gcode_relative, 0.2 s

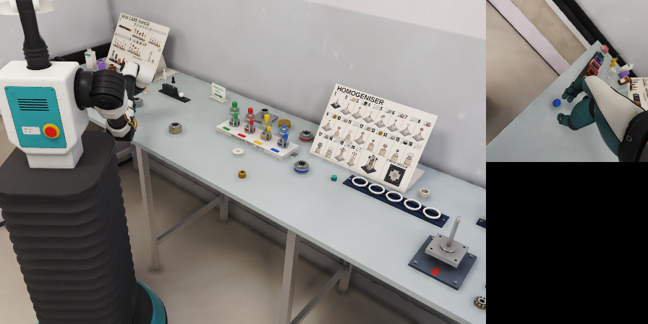R 559 -87 73, 0 0 -100, 45 89 0, 32, tips 15 23 125, 24 70 126, 7 71 125, -10 40 66, -21 39 59. Base. Camera -1261 -578 1017, 84 -1 -55, 0 -100 2

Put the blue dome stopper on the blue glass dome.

G91 G1 X5.0 Y11.7 Z-9.4 A0.1 B0.3 C0.7 S32.7
